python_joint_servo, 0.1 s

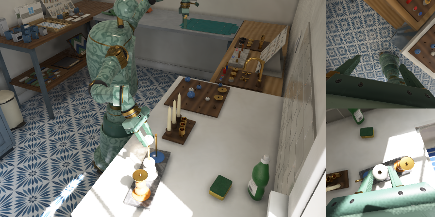R joints 115 103 -73 57 -135 108 -59, 261 -821 226, 45 -21 -87, -41 -91 1, 40. L joints 144 46 -117 87 163 -124 79, 482 307 314, 1 0 -100, 0 -100 0, 110. Torso joints 330. Base. Camera 312 -1606 945, 1 81 -59, 100 -1 1
right.servo_j([2.002, 1.792, -1.267, 0.995, -2.357, 1.878, -1.029])
right.gripper.move(0.040)
left.servo_j([2.510, 0.809, -2.046, 1.512, 2.845, -2.169, 1.378])
left.gripper.move(0.110)
torso.move(0.330)
base.move(0.000, 0.000, 0.000)

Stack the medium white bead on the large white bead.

right.servo_j([2.019, 1.816, -1.335, 1.021, -2.299, 1.820, -0.993])
right.gripper.move(0.038)
